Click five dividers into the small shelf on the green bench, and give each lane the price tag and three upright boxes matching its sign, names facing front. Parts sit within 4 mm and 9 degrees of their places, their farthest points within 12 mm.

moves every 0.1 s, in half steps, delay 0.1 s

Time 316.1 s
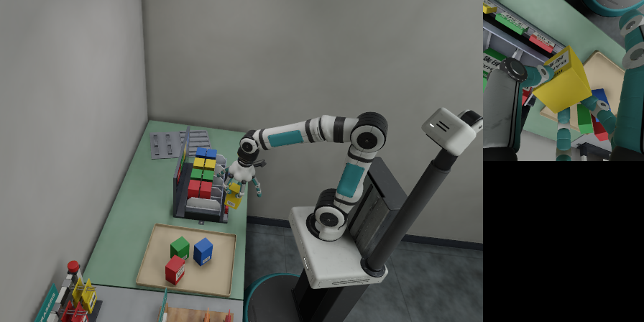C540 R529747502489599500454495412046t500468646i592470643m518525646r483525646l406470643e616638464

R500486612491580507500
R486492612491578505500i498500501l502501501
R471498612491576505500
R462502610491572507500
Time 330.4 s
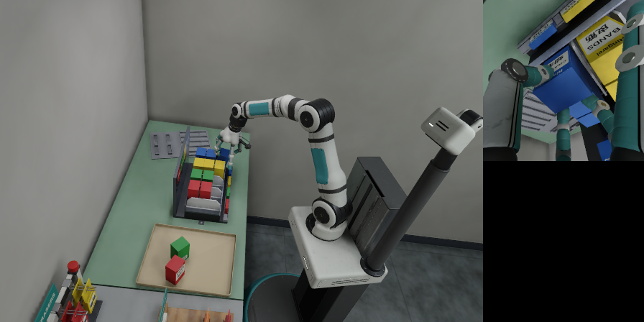C540 R515761570480598501402480505048t500467647i601467640m519525647r481525647l402468641e585651500

R504512499m500497499
Ri503499497l498499498
R501498498l498499498
Ri503499498
Rl498500499
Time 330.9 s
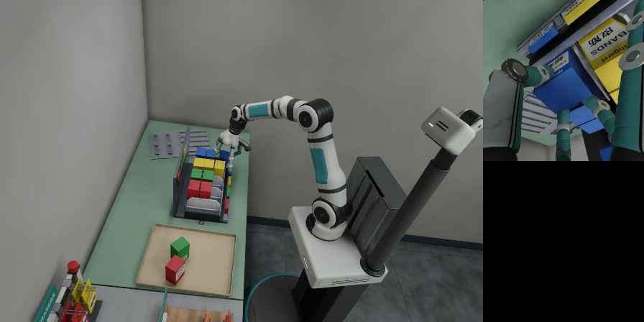C540 R515763570480598501402480505048t500468647i604466637m519525647r481526646l398467638e585651501

hold
R501498498l499500499
R503498495
hold
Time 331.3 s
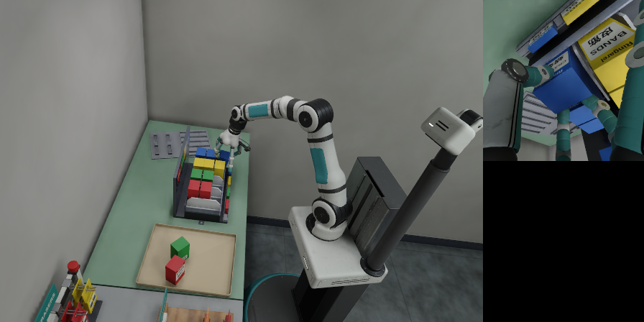C540 R515763570480598501402480505048t500468647i607465634m519525647r481526646l396466637e584651501

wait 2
Rt500502499m500499500r500499500
R504500499t500499500m500499500r500499500
Rm500501500r500501500
Rt500499500m501501500r499501500
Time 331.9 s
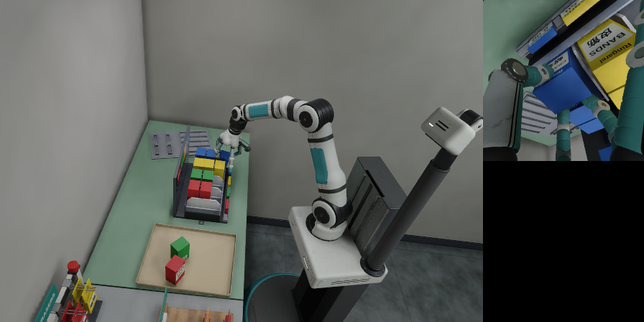C540 R515763570480598501402480505049t500467647i608465634m519526647r481526646l396466636e585651501

Rt500499500r499501500
R501498498m502501500r499501500
R502494499499500504500t500497500m503503500r498503500
R500490500500498508500
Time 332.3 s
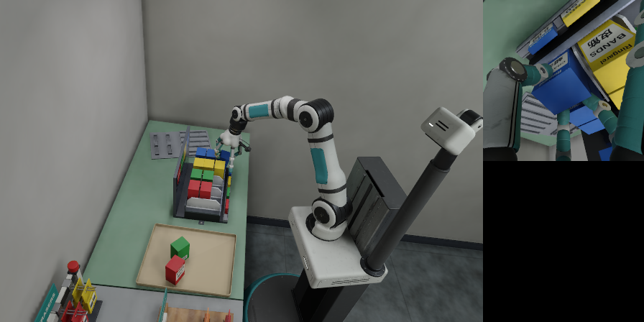C540 R515763569480598501402480505052t500465647i608465634m520527647r480527646l396466636e585651501

R496490499501498510500i502499498m501502500r499502500l496499497
R489492499501500510500t500500499i504499497l494498495
R487494499501500510500i504499496l494498495
R487494499500500508500i503499497l495498496
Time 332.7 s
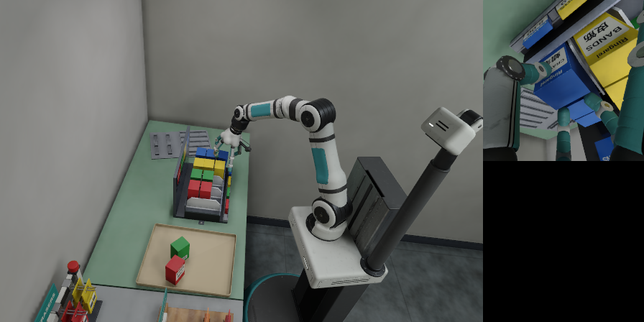C540 R513762570473596501404473505057t500463647i610464631m522530647r479530646l392465633e586650500

R489496499500500506500i502499498
R489498499
hold
R500494500l499500500
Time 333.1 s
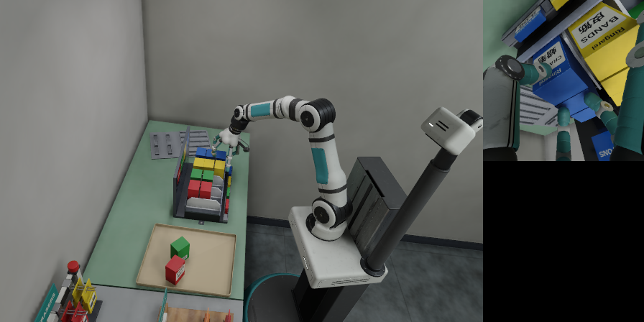C540 R511761570469595501405469504057t500464647i611464631m521530647r479530646l388464630e586651501

R508482498
R512466497
R509458489
R500460479t500499500r499501500l499499498
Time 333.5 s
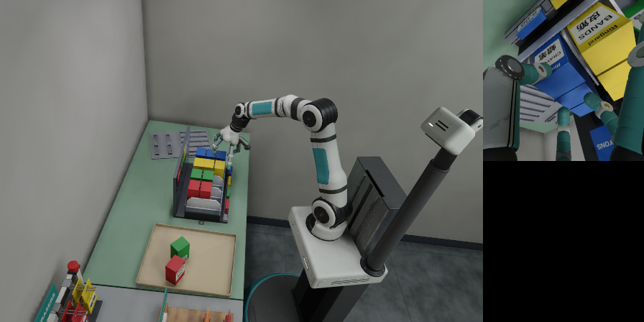C540 R512757569469595501405469504057t500464647i612463630m521530647r479530646l388464630e587649499

R488470456l498499498
R476482430
R468488407500502500500l497499497
R465490396499504498500l499500499
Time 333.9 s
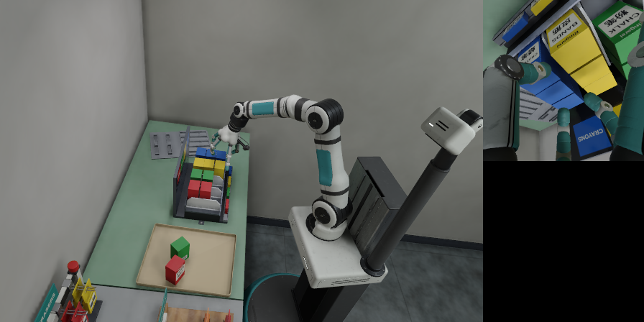C540 R509752559469595501405469505058t500463647i612463630m521530647r478530647l388463630e590646493

R466494391498506494500
R466498391496508493500l499500499
R468500393495512491500
R470502392495514491500
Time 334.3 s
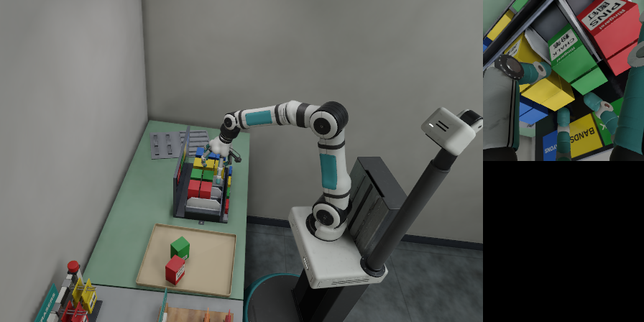C540 R501751536473596502404473510058t500463647i612463630m521530647r478531647l389464631e591643483

R473506389493514491500l497499497
R476508390493516490500
R478510390495518489500
R480512391497518488500
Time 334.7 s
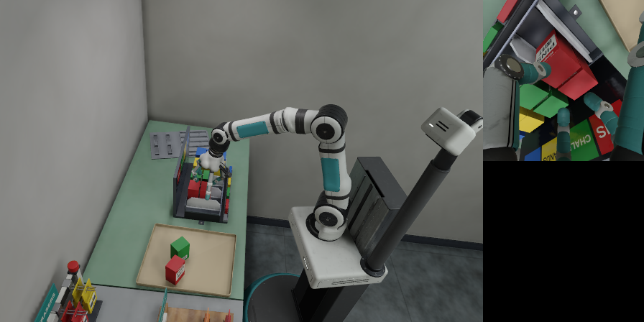C540 R495753512481598501404482522058t500463647i612463630m521530647r478531647l388464630e589642477

R482516391497516488500
R484518390495516489500
R484520390495516489500
R485518392497516488500
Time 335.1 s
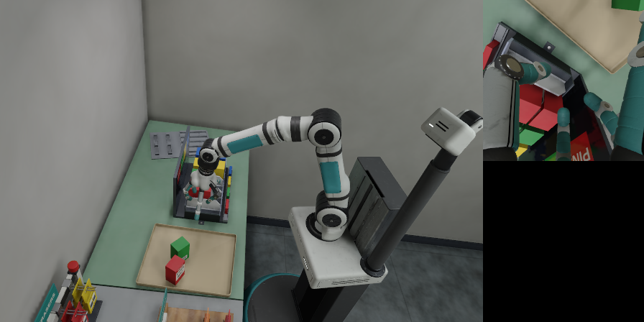C540 R491756489490599501407490534058t500463647i612463630m521530647r478531647l388464630e585643471

R483518393497516490500
R480520391498516492500
R478518392498512492500
R476516392498510492500
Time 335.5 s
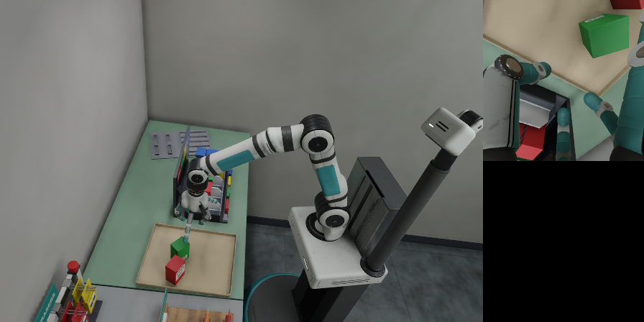C540 R487761465497600501411497545058t500463647i612463630m521530647r478531647l388464630e578646465

R473516395
R471516396498504499500
R470516398
R471516404
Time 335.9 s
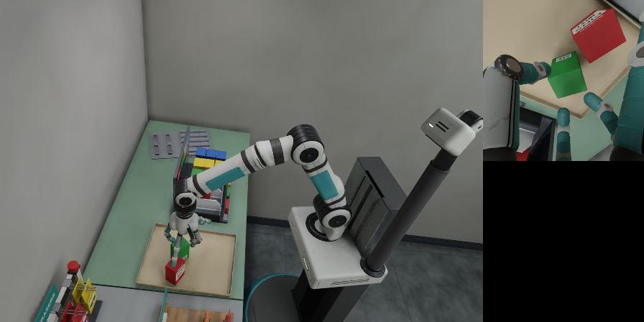C540 R481765442501600501413500549058t500463647i612463630m521530647r478531647l388464630e569651458

R477516425
R484514449
R492508477
R498500494
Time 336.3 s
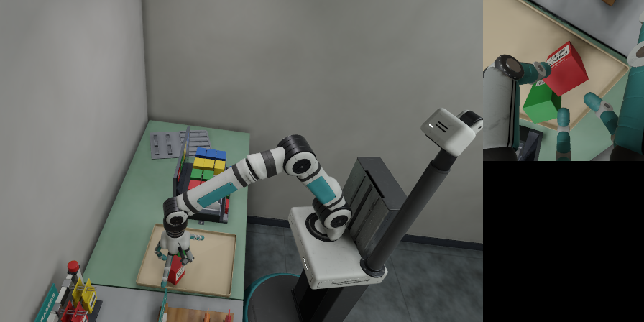C540 R476768427501600501413500549058t500463647i612463630m521530647r478531647l388464630e563656451

hold
hold
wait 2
R502498506
hold
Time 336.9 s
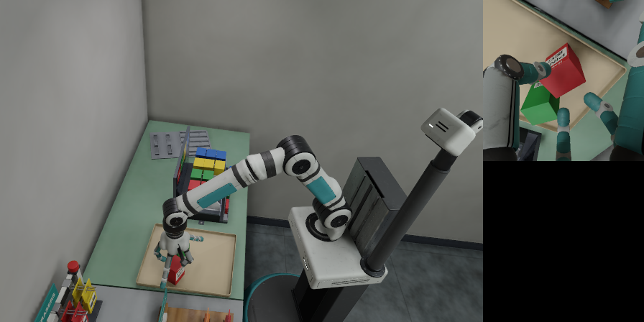C540 R476768427500600500413500549058t500463647i612463630m521530647r478531647l388464630e562656450

R502498506
hold
hold
hold
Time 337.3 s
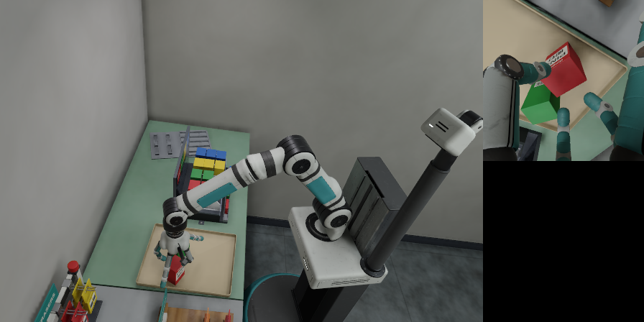C540 R476768428500600500413500549058t500463647i612463630m521530647r478531647l388464630e562656451

R501516502
R499534502
R501540504
R501534504t500502500m498498500r501499500l499500499
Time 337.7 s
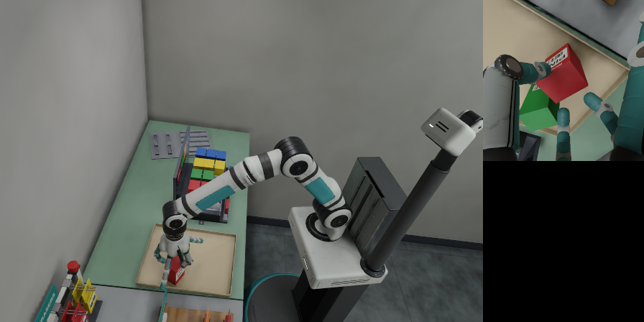C540 R476773428501600500413500549058t500463647i612463630m521530647r478531647l388464630e561658450

R503520503t500505500m497495500r503496500
R501508502m497495500
Rt500505500m497495500r503496500
Rt500500499m499499500r503496500
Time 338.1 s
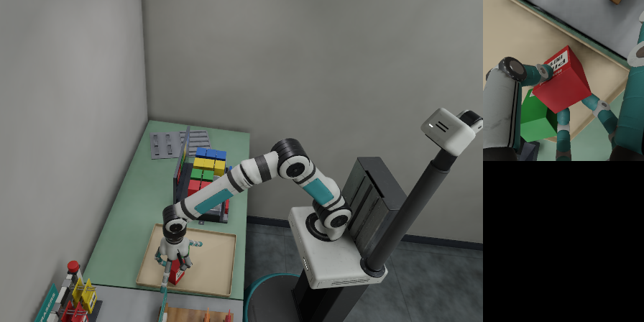C540 R476777428500600500413500549050t500466647i612463630m519526647r480527647l389464631e559659450

Rt500499500r503496500
Rt500502500m498497499r500499500
Rt500505499i499501501m497496498r500499499l500500499
Ri498501502l501500501
Ri497501503m498497499r501499499l502500501
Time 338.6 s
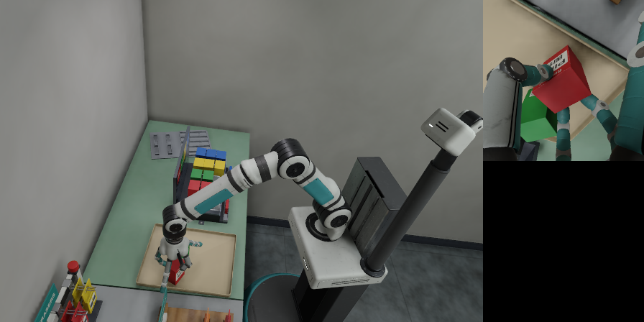C540 R476777428500600500413500549048t500467647i611464631m518525647r481526647l390465632e559659450

Rr501498499l501500500
R502494501t500505499m498495499r502497499l501500500
R502476501t500509497i497501502m497493497r504495498l506502505
R504452501t500510496i495502504m496491496r504494497
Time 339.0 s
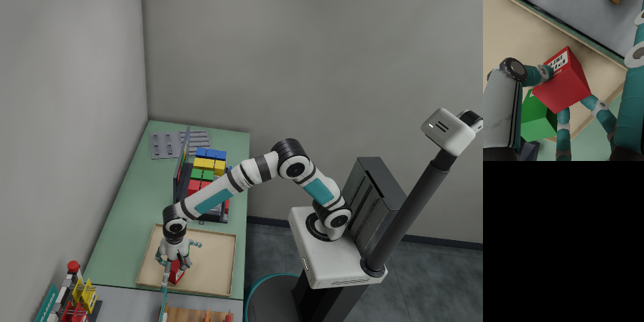C540 R476777428501600500413500549047t500467647i609465633m518525647r481526646l393465633e559659450

R513428496t500510496i494502505r504494497l506502505
R528416494i494502505r503494498l506502504
R548422509i494502504m496492497l506502504
R568436529500500500500i497501502l506502504
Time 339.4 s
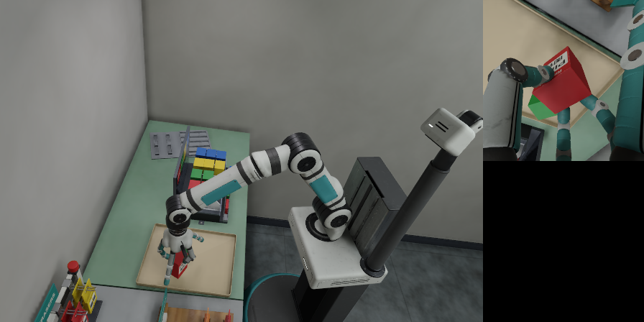C540 R479762427500600500413500549046t500468647i602467638m518524647r482525646l400467639e566654451

R577448551i498500501l506502503
R576458566i496501502
R571466576500498500500
R566472581500496500500i496502502r503494498l504501502
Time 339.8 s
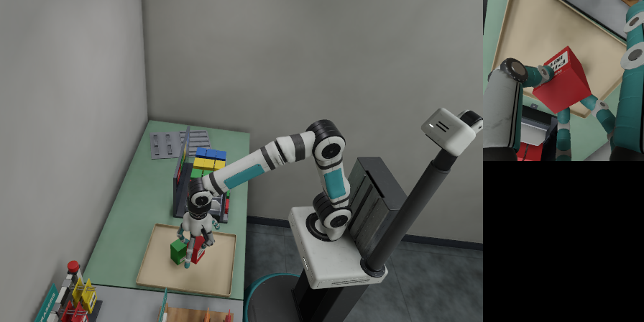C540 R495752438499600500413500549046t500468647i597468641m518524647r482525646l407470643e582644457

R562476587501492502500i496502502
R558478590501488504500i496502502l504501502
R553478593502484506500i495501502
R546480597502482508500
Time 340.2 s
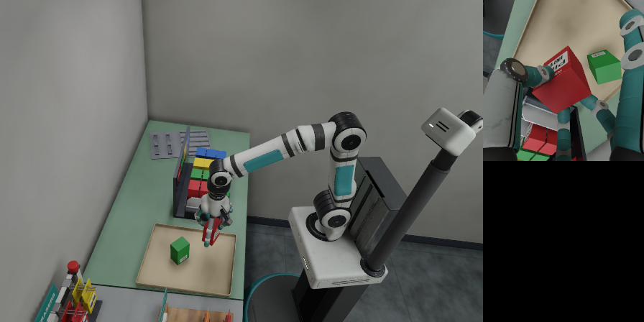C540 R508747456497600500409497542046t500468647i592470644m518524647r482525646l410471645e599639463

R541484601502480508500
R535488602504478507500
R527490605505478509500
R521494606505478509500
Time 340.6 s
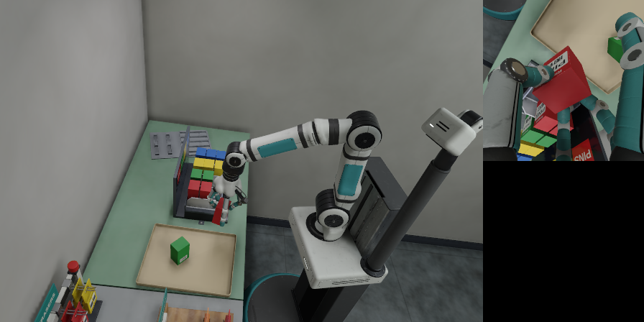C540 R515744477490600500404491528046t500468647i590471645m518524647r482525646l411471645e611638465

R514496608505478509500
R505500609505478509500
R494506605504482507500
R488512597506484507500
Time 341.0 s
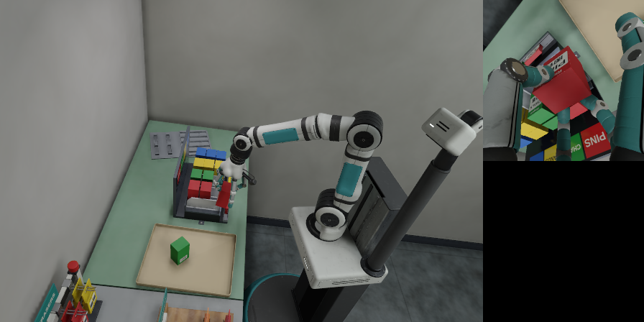C540 R518744500483599500402484512046t500468647i590471645m518524647r482525646l411471645e614638465

R485516573505488505500
R487518549503492503500
R492510525m497492497r502493497
hold
